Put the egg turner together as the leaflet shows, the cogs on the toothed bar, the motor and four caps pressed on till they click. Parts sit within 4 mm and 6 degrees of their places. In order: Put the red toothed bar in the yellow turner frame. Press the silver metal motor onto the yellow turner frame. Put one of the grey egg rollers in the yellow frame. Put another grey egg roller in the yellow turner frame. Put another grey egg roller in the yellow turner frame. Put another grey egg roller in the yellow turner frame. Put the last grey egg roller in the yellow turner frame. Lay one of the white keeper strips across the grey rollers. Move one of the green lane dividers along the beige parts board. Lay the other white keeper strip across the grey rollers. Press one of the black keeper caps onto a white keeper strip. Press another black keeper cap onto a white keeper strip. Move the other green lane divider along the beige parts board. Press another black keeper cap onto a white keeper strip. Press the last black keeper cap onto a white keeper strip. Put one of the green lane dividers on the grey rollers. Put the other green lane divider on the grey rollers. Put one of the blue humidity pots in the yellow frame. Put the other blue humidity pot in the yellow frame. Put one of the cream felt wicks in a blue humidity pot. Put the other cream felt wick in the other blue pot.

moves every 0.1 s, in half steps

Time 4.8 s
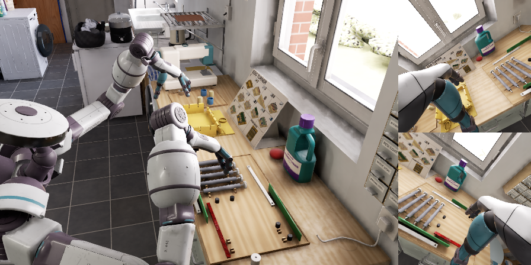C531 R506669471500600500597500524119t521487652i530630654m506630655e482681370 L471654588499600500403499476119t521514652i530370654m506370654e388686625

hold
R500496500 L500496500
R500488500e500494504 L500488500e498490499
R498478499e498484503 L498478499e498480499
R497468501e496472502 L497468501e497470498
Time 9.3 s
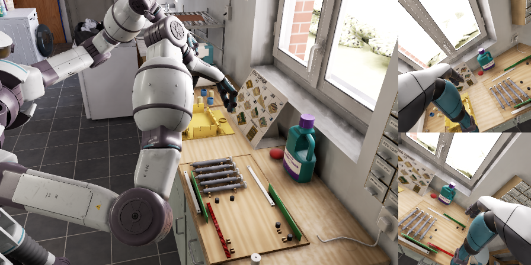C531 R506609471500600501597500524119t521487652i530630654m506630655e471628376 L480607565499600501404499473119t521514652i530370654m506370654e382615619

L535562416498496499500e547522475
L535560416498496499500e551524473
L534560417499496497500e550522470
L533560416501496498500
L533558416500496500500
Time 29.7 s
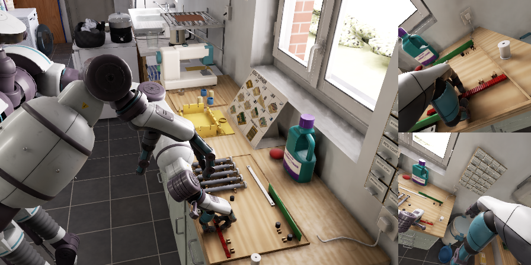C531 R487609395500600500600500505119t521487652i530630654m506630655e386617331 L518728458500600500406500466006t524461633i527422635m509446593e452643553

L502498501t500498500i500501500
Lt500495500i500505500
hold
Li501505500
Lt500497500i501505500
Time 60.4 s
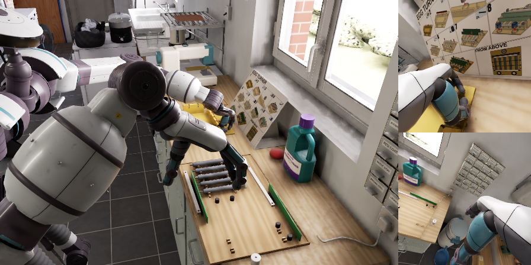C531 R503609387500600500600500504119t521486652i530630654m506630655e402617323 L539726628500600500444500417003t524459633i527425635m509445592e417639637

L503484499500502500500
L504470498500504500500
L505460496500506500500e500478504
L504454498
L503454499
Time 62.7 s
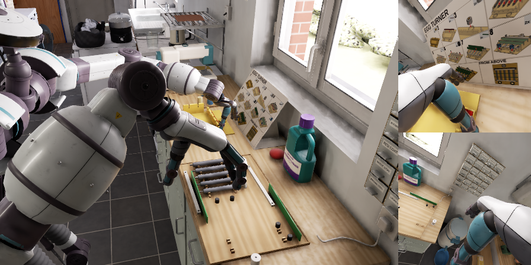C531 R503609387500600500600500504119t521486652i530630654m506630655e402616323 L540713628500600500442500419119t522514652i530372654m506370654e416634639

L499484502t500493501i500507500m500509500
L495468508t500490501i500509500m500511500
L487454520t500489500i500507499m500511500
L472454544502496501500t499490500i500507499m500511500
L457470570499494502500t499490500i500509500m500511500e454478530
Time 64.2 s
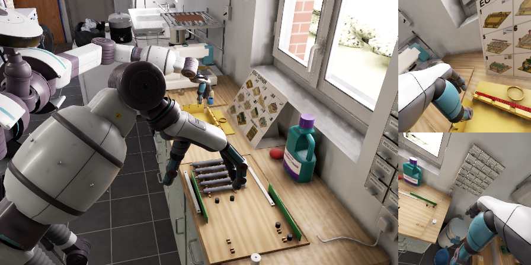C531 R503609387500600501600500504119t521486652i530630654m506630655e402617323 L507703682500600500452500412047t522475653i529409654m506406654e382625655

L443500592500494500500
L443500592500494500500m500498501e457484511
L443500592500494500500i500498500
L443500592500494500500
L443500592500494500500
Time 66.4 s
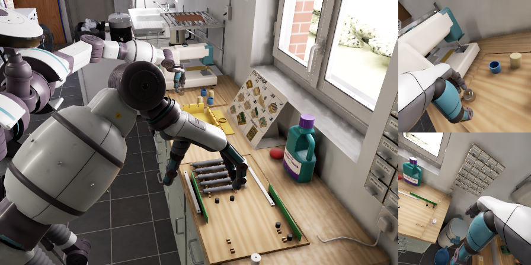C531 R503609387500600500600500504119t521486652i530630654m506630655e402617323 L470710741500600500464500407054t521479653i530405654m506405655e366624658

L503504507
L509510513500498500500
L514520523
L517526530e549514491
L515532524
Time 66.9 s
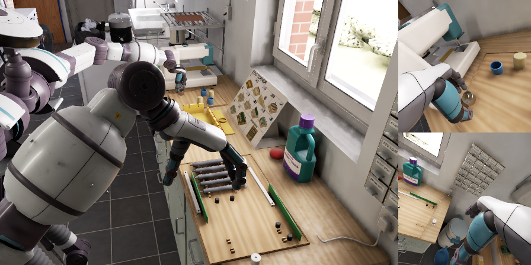C531 R502609387500600500600500504119t521486652i530630654m506630655e402617323 L472714745500600499465499406054t521479653i530405654m506405655e372626657

L511530516
L503530507
L501520503
L499510502
hold
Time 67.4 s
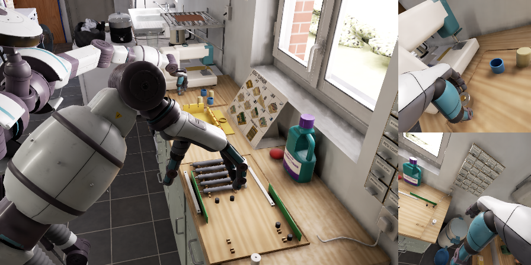C531 R503609387500600500600500504119t521486652i530630654m506630655e402616323 L473720747500600500465500406054t521479653i530405654m506405655e378629655

hold
Lt500498500i500501500m500502500
Lt500495500i500505500m500505500
Lt500495500m500505500
Lt500496500i500505500m500505500
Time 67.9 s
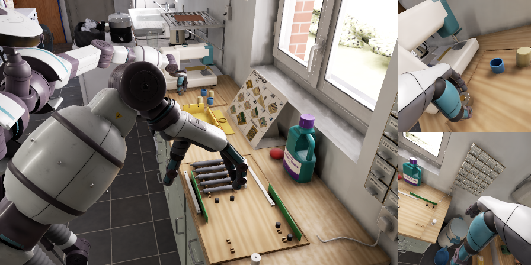C531 R503609387500600500600500504119t521486652i530630654m506630655e402616323 L474720747500600500465500406045t521475653i530409654m506409655e378629655

Lt500496500i500504500m500505500
Li500504500m500505500
Lt500496500i500504500m500505500
Lt500496500i500504500m500505500
Lt500501500i500504500m500505500
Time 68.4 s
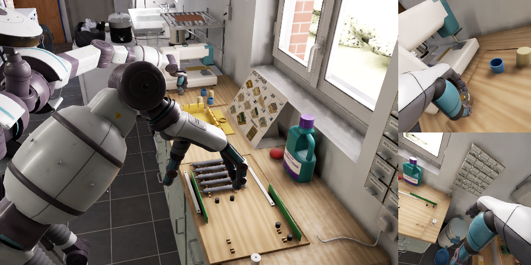C531 R503609387500600500600500504119t521486652i530630654m506630655e402616323 L473720747500600500465500406034t522471653i530415655m506417655e378629655

Li500504500m500502500
Lt500495499i500502499m500502499
Lt501483497i500506498m500503498
Lt502475494i499511497m500506497
Lt502476494i499513497m500507498
Li499515496m500509497
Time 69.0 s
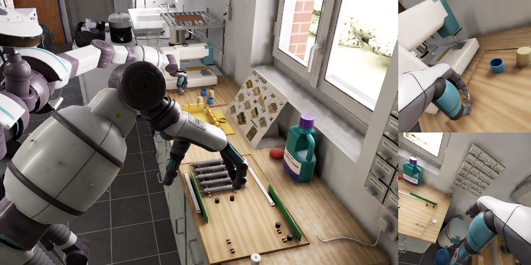C531 R503609387500600500600500504119t521486652i530630654m506630655e402616323 L474720747500600500465500406031t522468653i530416654m506417654e378629655

Li500515496
hold
hold
L500490500
L501476498
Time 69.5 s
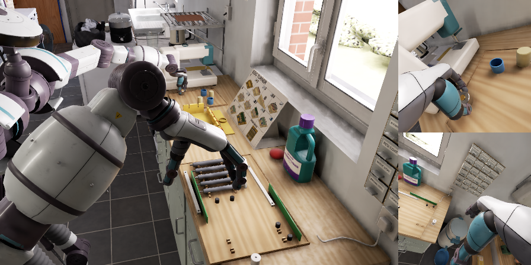C531 R503609387500600500600500504119t521486652i530630654m506630655e402616323 L474720747500600500465500406030t522468653i530417654m505418654e377629655

L502452497
L505434492
L517424473
L534428451500498500500
L550452430
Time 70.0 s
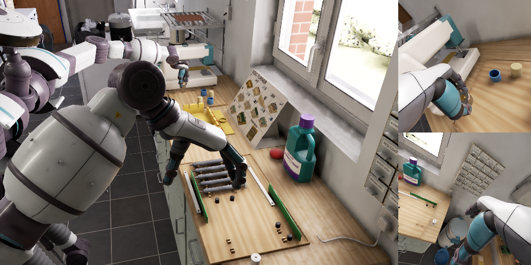C531 R502609387500600500600500504119t521486652i530630654m506630655e402616323 L477704742500600500466500406030t522468653i530417654m505418654e372624657

L560478418499498502500
L565496411499498502500
L565500411
L562500411499498502500e533498493
L562498411499498502500
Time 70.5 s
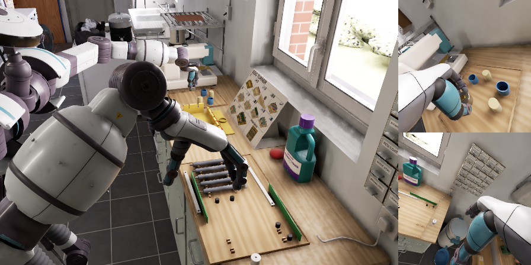C531 R503609387500600500600500504119t521486652i530630654m506630655e402616323 L493702720500600500467500405030t522468653i530417654m505418654e377624656

L563496410500498500500
L562500411500498500500
L562500411500498500500
L562500411499498502500
L562500411499498502500e555504481
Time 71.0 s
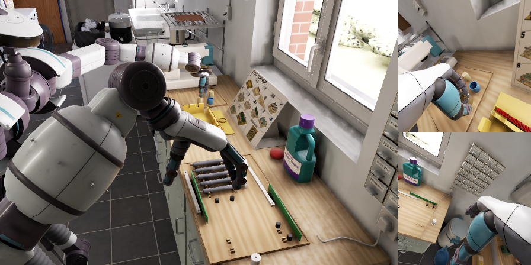C531 R503609387500600500600500504119t521486652i530630654m506630655e402616323 L509701697500600501469501405030t522468653i530417654m505418654e388626653

L564500413e559502479
L564498413500496500500t501478494m501508497
L562500411
L562500411500498500500
L561502413500498500500
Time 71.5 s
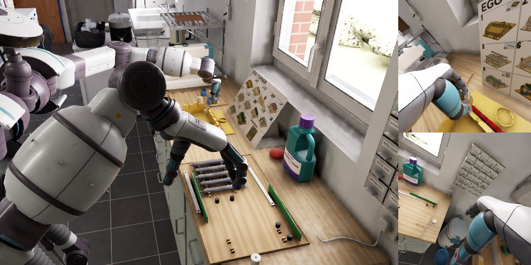C531 R503609387500600500600500504119t521486652i530630654m506630655e402616323 L526701674500600500472500404030t521468653i530417654m506418654e403628646

L559516416e566510464
L554532423499498502500e563512462
L537552446e547520468
L520562470e529526478
L505552492e512520489
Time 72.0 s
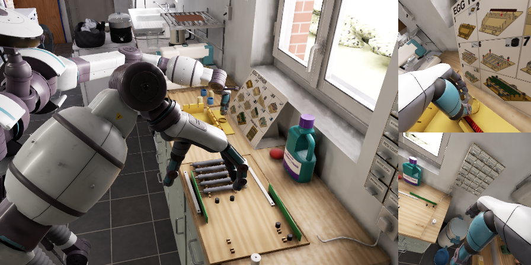C531 R503609386500600500600500504119t521486652i530630654m506630655e402616323 L537711658499600500473500404030t521468653i530417654m506418654e417632638

L500534500
L499514502
hold
L498500499501500498500
hold
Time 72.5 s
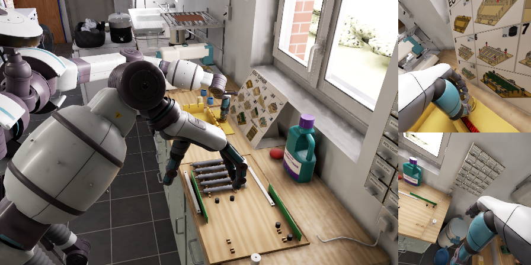C531 R503609387500600500600500504119t521486652i530630654m506630655e402616323 L537716658499600500473500404030t521468653i530417654m506418654e417634638

hold
hold
hold
hold
hold
L500502500498500499500
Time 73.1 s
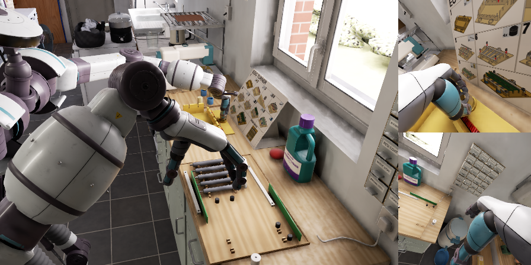C531 R503609387500600500600500504119t521486652i530630654m506630655e402617323 L537716658500600500473500404030t521468653i530417654m506418654e417634638

L498504499497500498500
L496508500495500497500
L497510498
L498512499
L501510498
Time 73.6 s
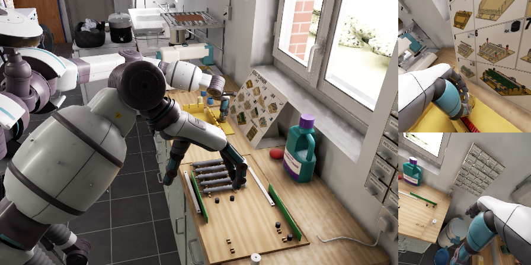C531 R502609387500600500600500504119t521486652i530630654m506630655e402617323 L536718658501600498473498404030t521468653i530417654m506418654e416635638

L500510500
L500510500
L500510500
L500510500
L500512500
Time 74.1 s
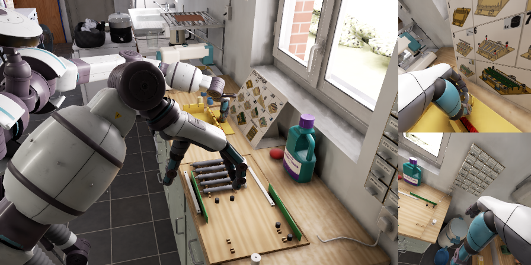C531 R502609387500600500600500504119t521486652i530630654m506630655e402616323 L537720658502600498473498404030t521469653i530418654m506418654e416636638

L500516500
L500520500
L500520500497500501500
L503504502500500500500
L502504501499500502500
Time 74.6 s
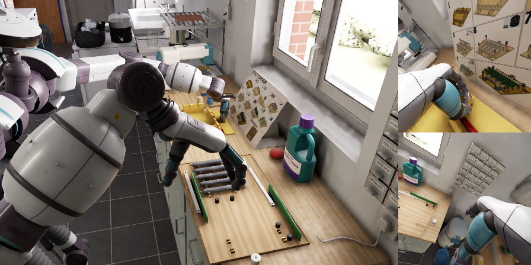C531 R502609386500600501600500504119t521486652i530630654m506630655e402617323 L537720658502600499473499404030t521469653i530418654m506418654e417636638

hold
hold
hold
hold
L500504500498500499500
L500502500
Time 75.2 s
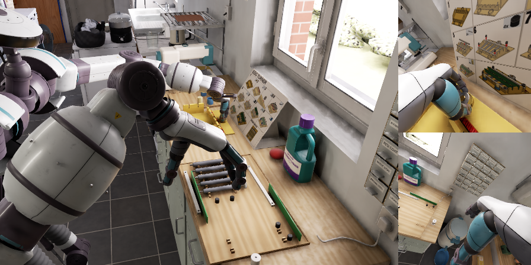C531 R502609387500600501600500504119t521486652i530630654m506630655e402617323 L537720658501600498473498404030t521469653i530418654m506418654e416636638

hold
L500500500
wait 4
L500502500t501488497i499506498m500504499
Lt499500500i500501500m500501500
Lt500501500i500499500m500499500
hold
Lt500500499i500499500m500499500
Lt500501500i500499500m500498500
Lt500504500i500495500m500494500
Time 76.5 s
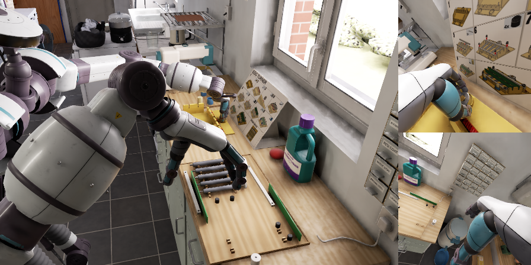C531 R502609387500600500600500504119t521486652i530630654m506630655e402617323 L537720658502600498473498404035t521472653i530416654m505417653e416636638

Lt500505500i500493500m500491501
Lt500503500m501494501
hold
Lt500499500
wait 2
L500488500
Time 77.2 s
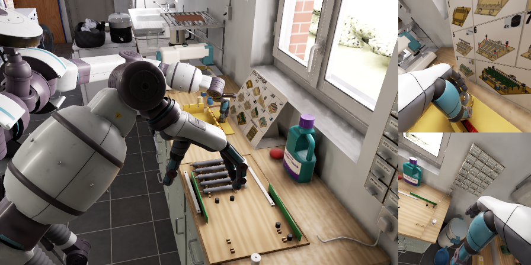C531 R503609387500600500600500504119t521486652i530630654m506630655e402617323 L537720657502600497473498404045t521475653i530409654m506409654e416636638

L500474500
L499448497
L495428490499498502500t500499500i499501500m500502500
L491416466497494501500t500495500i499504500m500505500e491466511
L487424439496492502500e496468507
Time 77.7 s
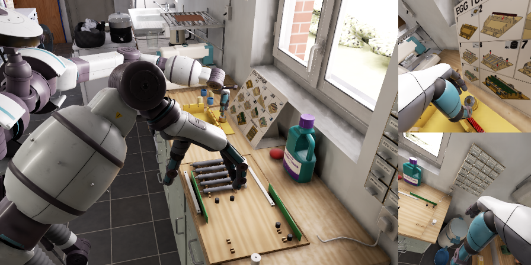C531 R503609387500600500600500504119t521486652i530630654m506630655e402616323 L536706655502600497475497403042t521473653i530410654m506411655e414631640

L483448413496488502500t500496500i500504500m500505500e504480500
L481476397493486503500t500497500i500504500m500504500e512494493
L479494389493484503500t500497500i500504500e516502489
L480498387493484503500t500501500i500499500m499500500e521506485
L478502386493486503500t501494499i500503499m500502499e525508483
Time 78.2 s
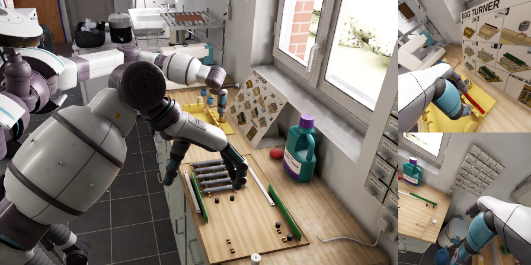C531 R503609387500600500600500504119t521486652i530630654m506630655e402617323 L531699629502600493487493401032t521468653i529416654m506416654e416629639

L478500386493486503500t500499500i500500501m500501500e527508480
L477500385493484503500t500497500i500501500m500501500e530510476
R500502500 L477502385492484505500t501490498i500506499m500504499e533512474
L478502386491484503500t500501500i500501500m499500500e536512471
L478502386492484502500m500499501e537514469
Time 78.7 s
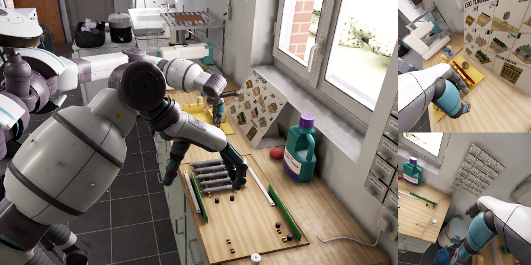C531 R503609387500600500600500504119t521486652i530630654m506630655e402617323 L525699600503599487501487401021t522461652i529420654m506419654e423632634

L478500386493484503500t499506501m500498501e539514466
L476504387493484503500e541518462
L478502386493486503500e545504460
L478500386493486503500e546486458
L478506386493484503500e550474456
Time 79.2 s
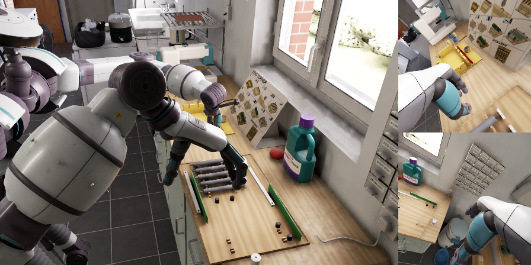C531 R503609387500600500600500504119t521486652i530630654m506630655e402616323 L519699570505598483514482403029t521467653i529417655m506418655e433633625

L480512392493484503500e548472455
L482536414493488503500e539484461
L490552441496492502500e527504470
L495554471e513518480
L498538489e504516491
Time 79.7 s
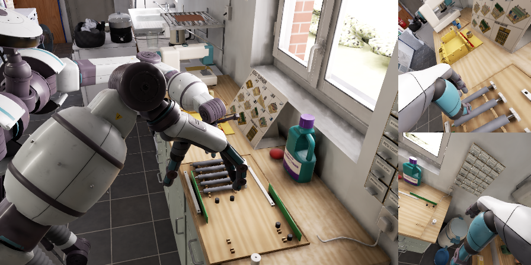C531 R503609387500600500600500504119t521486652i530630654m506630655e402617323 L516708551505598480524479405029t521467653i529417655m506418655e442631616

L498516499497500501500
hold
L500500500
hold
hold
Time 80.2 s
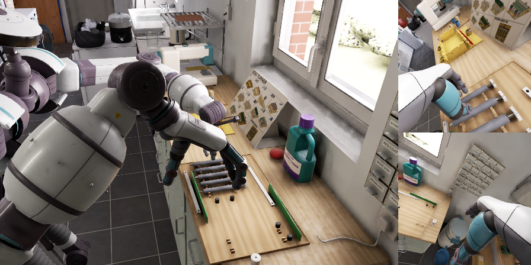C531 R502609387500600500600500504119t521486652i530630654m506630655e402616323 L516710551505598479524478405029t521467653i529417655m506418655e442632615

hold
hold
hold
L501506503
L500514507
L500526514
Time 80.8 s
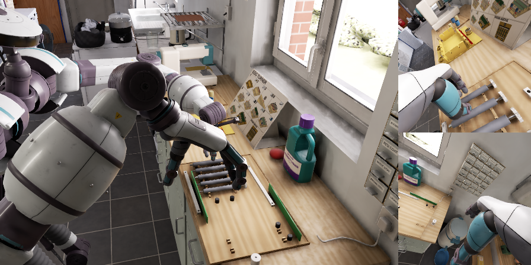C531 R503609387500600500600500504119t521486652i530630654m506630655e402616323 L516712552505598479524478405029t521467653i529417655m506418655e442633616

L500534519
L500538514503498499500
L501536506
L501526498
L502518497
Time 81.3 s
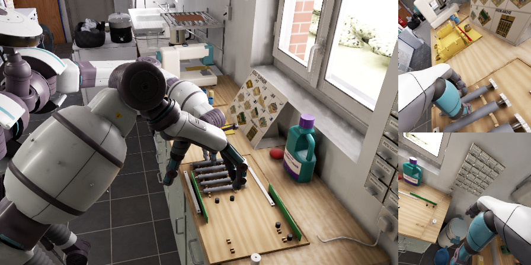C531 R503609387500600500600500504119t521486652i530630654m506630655e402616323 L516720554505598480525479405029t521467653i529417655m506418655e441637616

L499510497
hold
hold
L500500500t500499500i500502500m500502500
Lt500496500i500505500m500505500
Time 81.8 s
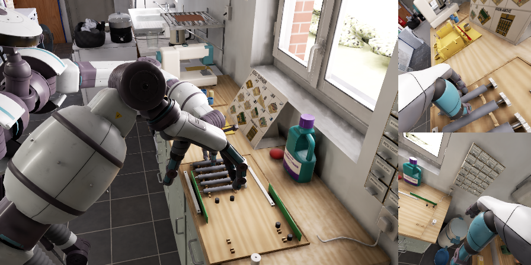C531 R503609387500600500600500504119t521486652i530630654m506630655e402616323 L516721554506598480525479405028t521466653i529418655m506419655e441638615

Lm500505500
Lt500496500i500505500m500506500
Lt500497500i500505500m500506500
Lt500497501i500505500m500500499
Lt500497500i501500500m500499499
